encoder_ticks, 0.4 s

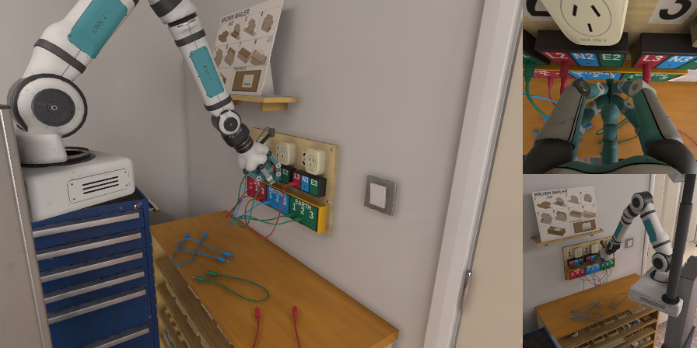R joints 15 29 125 18 -13 132, 616 -168 303, 59 -23 -77, -80 -31 -52, 16, tips 0 -18 147, 18 -6 147, 4 8 143, 12 -17 93, -9 -2 144. Torso joints 942. Camera -250 -697 593, 81 53 -26, 55 -84 2
2220,2372,3465,2253,1900,3547,16,0,-18,147,18,-6,147,4,8,143,12,-17,93,-9,-2,144,942

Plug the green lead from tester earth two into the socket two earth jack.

2225,2389,3446,2245,1904,3551,12,0,-18,147,18,-5,147,-2,2,138,13,-17,93,-3,2,139,942
